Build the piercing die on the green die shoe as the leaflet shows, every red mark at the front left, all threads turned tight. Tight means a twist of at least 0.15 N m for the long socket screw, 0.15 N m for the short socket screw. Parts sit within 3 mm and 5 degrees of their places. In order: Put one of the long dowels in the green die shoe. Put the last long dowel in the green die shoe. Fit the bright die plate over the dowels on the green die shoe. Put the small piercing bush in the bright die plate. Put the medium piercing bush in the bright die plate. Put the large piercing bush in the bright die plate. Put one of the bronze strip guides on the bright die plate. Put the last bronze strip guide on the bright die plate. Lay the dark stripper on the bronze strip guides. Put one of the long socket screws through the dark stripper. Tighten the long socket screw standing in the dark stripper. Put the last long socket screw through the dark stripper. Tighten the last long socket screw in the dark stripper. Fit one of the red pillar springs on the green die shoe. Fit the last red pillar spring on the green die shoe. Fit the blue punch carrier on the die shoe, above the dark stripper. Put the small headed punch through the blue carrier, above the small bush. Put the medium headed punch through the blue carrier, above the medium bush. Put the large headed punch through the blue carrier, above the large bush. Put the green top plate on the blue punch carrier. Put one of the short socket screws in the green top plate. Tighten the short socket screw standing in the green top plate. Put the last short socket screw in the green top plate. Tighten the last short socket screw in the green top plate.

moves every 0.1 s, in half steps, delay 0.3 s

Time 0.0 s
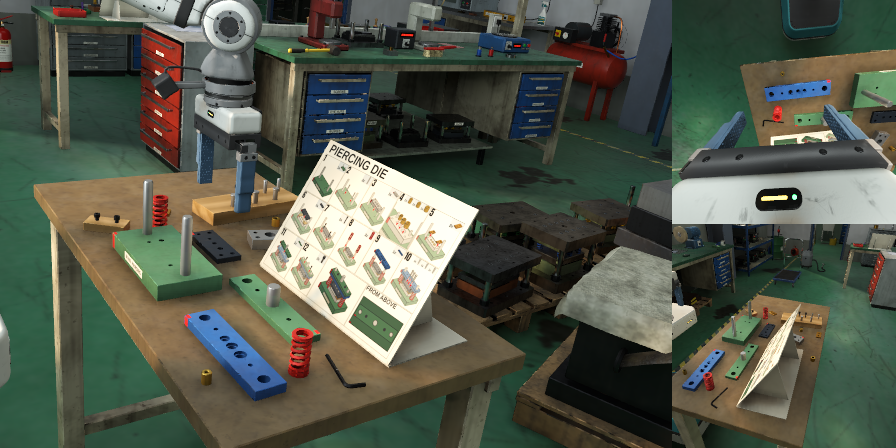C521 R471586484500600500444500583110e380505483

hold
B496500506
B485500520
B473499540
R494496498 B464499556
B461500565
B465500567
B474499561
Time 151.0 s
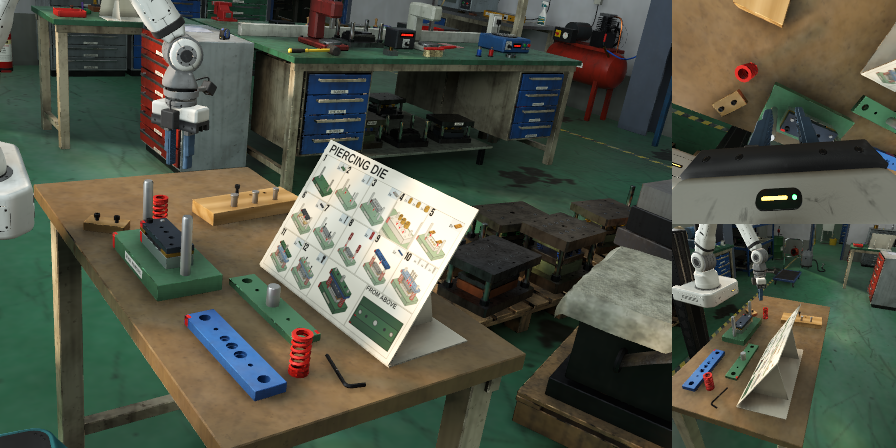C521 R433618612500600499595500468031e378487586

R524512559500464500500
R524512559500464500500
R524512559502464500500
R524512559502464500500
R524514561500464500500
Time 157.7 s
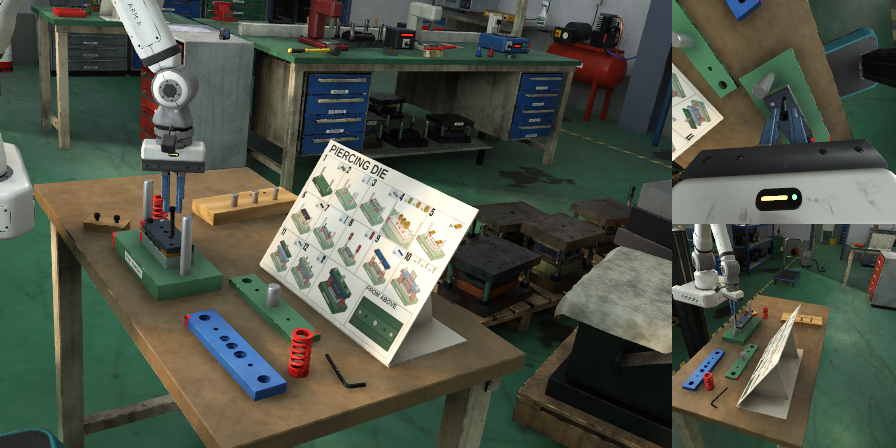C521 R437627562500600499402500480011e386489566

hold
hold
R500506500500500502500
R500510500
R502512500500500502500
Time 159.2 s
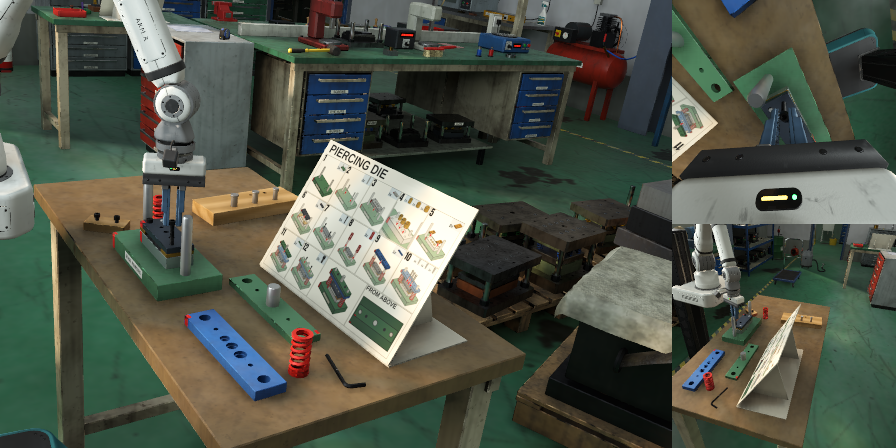C521 R437633562499600499402499480011e391493565

R500528500
R500518500
hold
hold
R502506500500548498500
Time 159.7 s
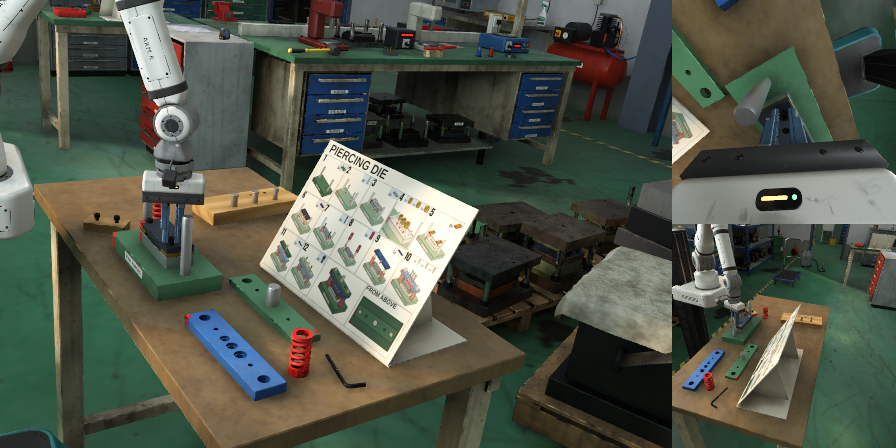C521 R437640562499600499402499480011e398497565

R502506500498596498500
R502506500498614498500
R502506500500614498500
R502506500500616498500
R502504500500616498500
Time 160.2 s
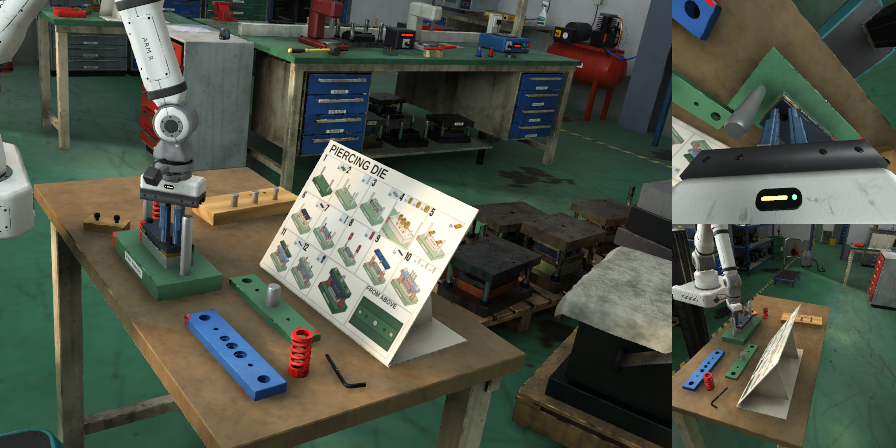C521 R437640562499600499411500545011e398497565

R504504500498616498500
R504504500498616498500
R504504500500616498500
R504504500500616498500
R504504498498616498500
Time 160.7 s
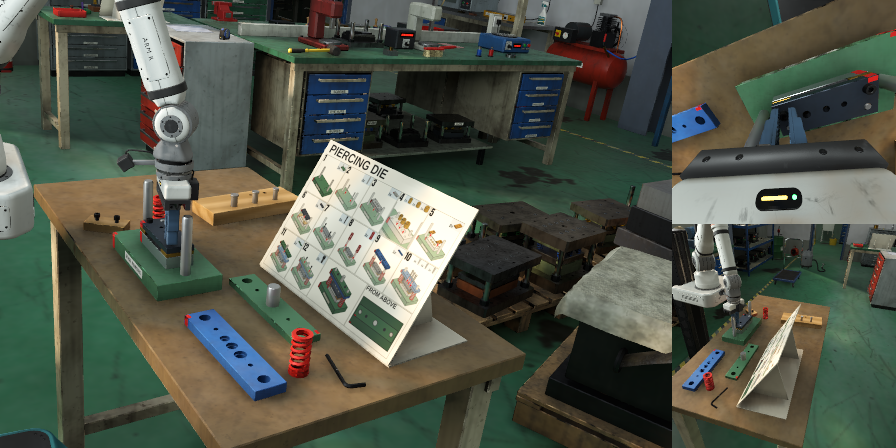C521 R437640562499600499486501599011e398497565

R504504498498616498500
R504504498498616498500
R504504498498616498500
R504504498498616498500
R502504498498616498500
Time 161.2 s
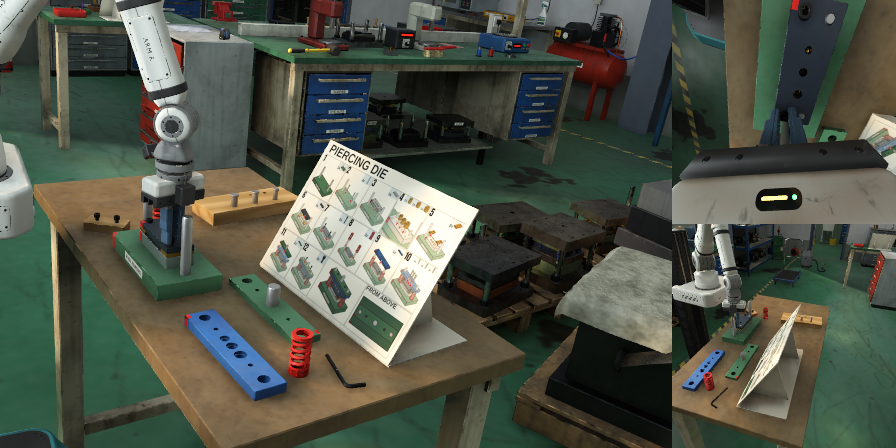C521 R437640562498600499580502560011e398497565

R502504498498616496500
R502504498498616496500
R502504498498616498500
R502504498500616498500
R502504498498616498500
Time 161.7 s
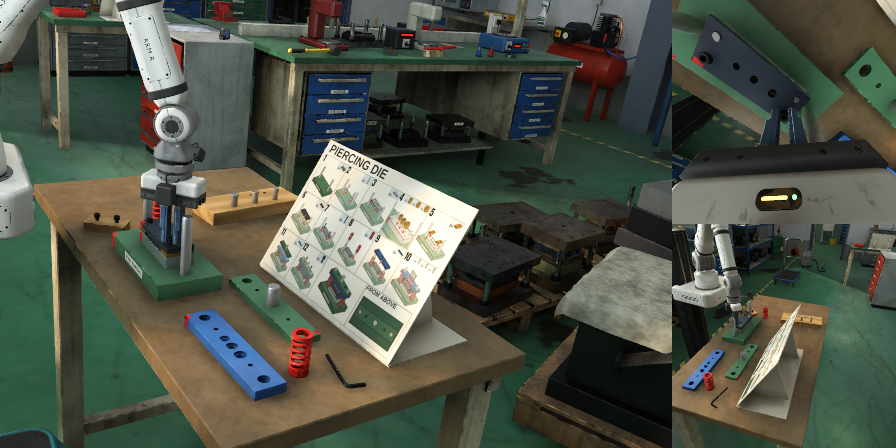C521 R437640562499600499586500449011e398497565

R502504498498610498500
R502504498498570498500
hold
R502502498500504500500
hold
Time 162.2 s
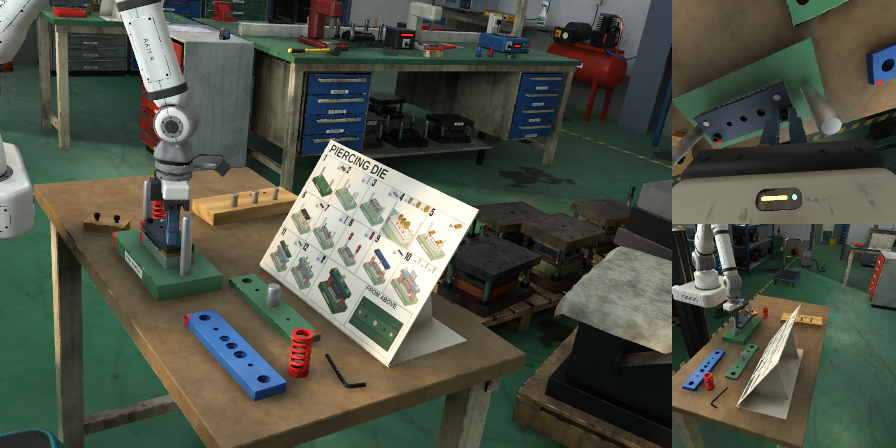C521 R437640562499600499521499402011e398497565

hold
R502504498500500500510
R500502498500492500500
R500502500500454498500
R500500500502410498500
R498498500502388500500
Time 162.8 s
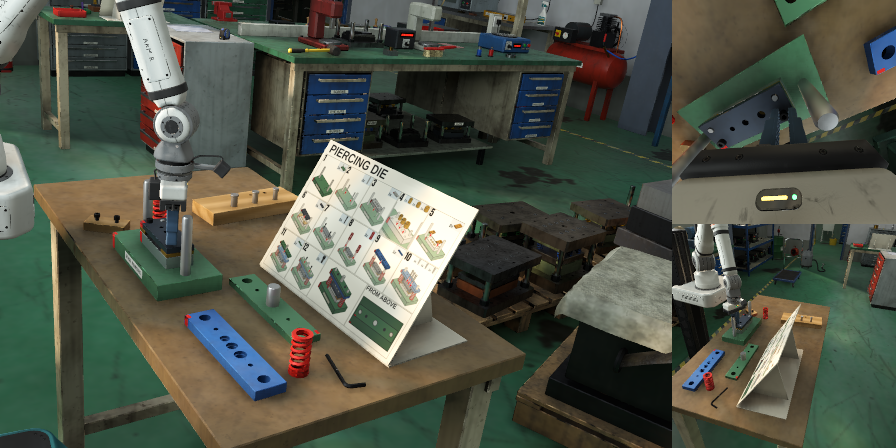C521 R437640562499600499520500402011e398497565

R500498500500382500500
R500500500500380500500
R500500500500380500500
R500500500500380500500
R500500500500380500500
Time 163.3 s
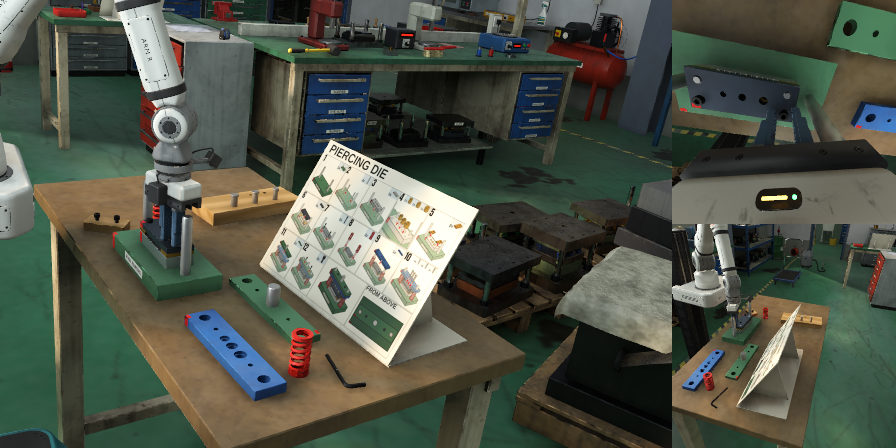C521 R437641562500600500593500464021e398497565

R500500500500380500500
R500500500500380500500
R500500500498380500500
R500500500498380500500
R500500500500380500500
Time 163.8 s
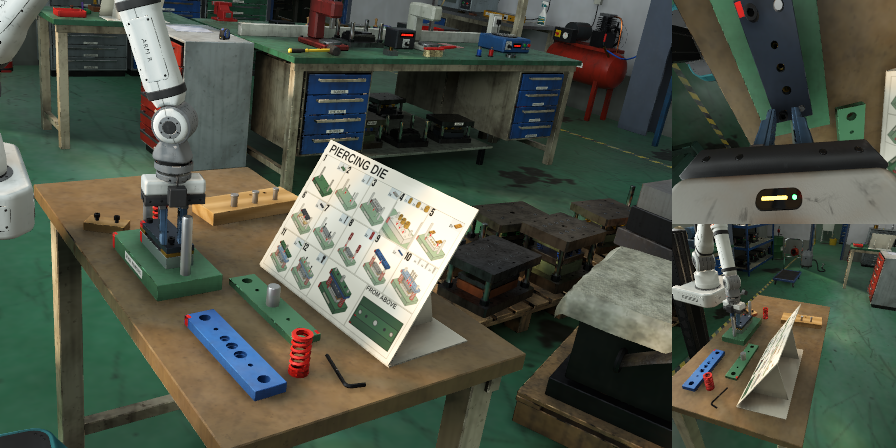C521 R437641562500600500580500559021e398497565

R500498500500380500500
R500498500500380500500
R498500500498380500500
R500500500498380500500
R500500500500380500500
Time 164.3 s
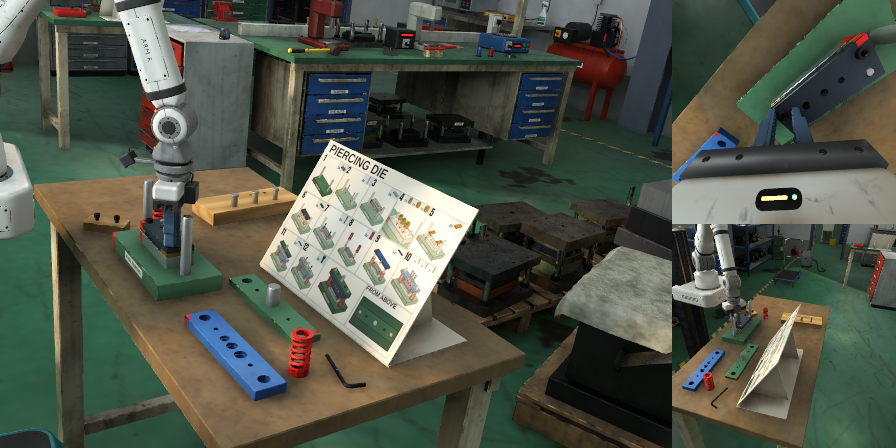C521 R437640562500600500481500598021e398497565

R500500500500380500500
R500500500498380500500
R500500500498380500500
R500500500500380500500
R500500498500380500500
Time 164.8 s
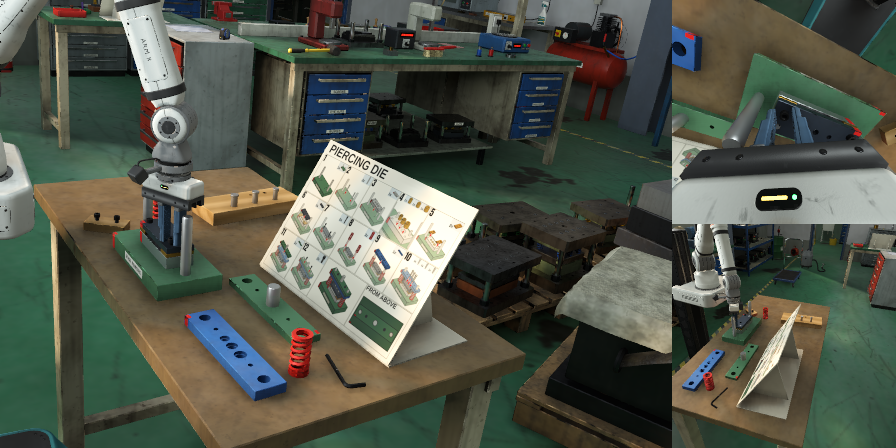C521 R437641562500600500403500526021e398497565

R500500500498380500500
R500500500498380500500
R500500500500388500478
R500498500500430500500
hold
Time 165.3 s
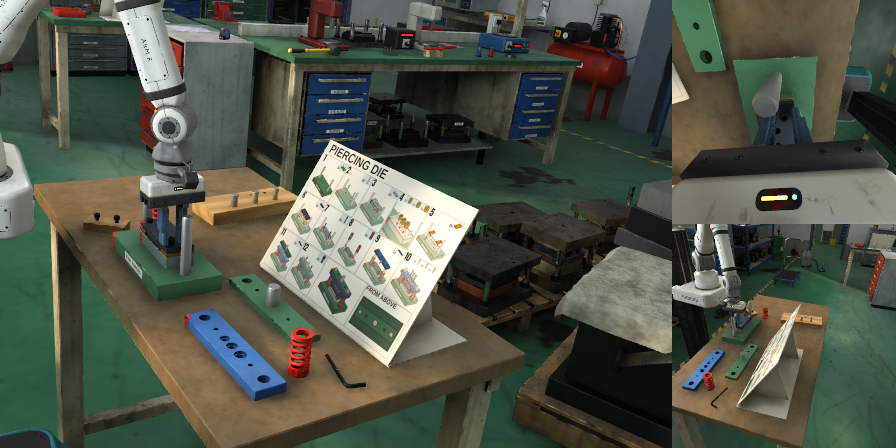C521 R437641562500600500444500417021e398497565

hold
R498500500500510500500
R498500500500550500500
R498500500500594500500
R500500500500616500500
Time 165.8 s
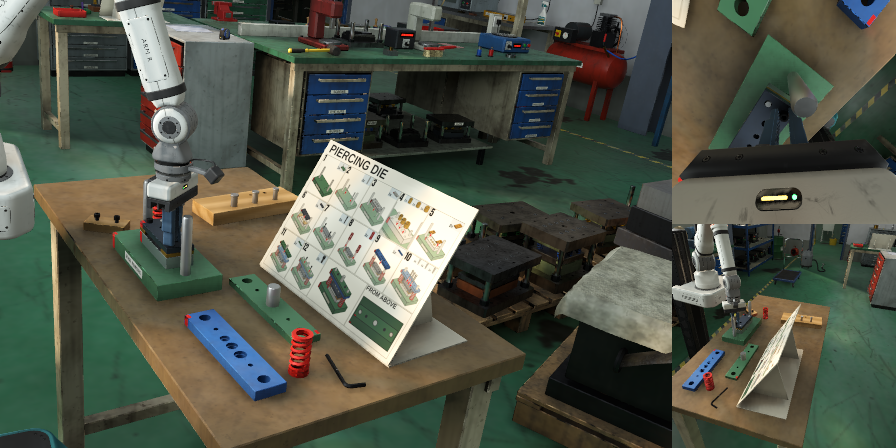C521 R437641562500600500471500404012e398497565

R500500502502620500500
R500500502502620500500
R500498502500620500500
R500498502500620500500
R500498502502620498500
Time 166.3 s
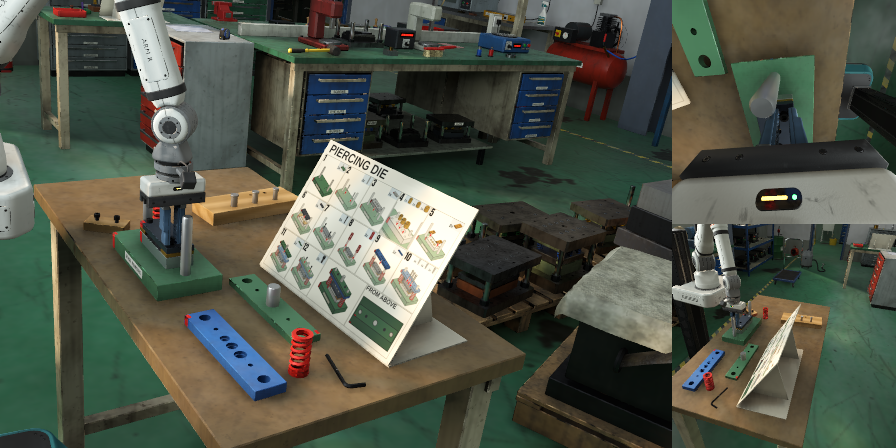C521 R437641562500600500406500465012e398497565

R502498502502620498500
R502498502500620500500
R502498502500620500500
R502498502502620498500
R502498500502620498500
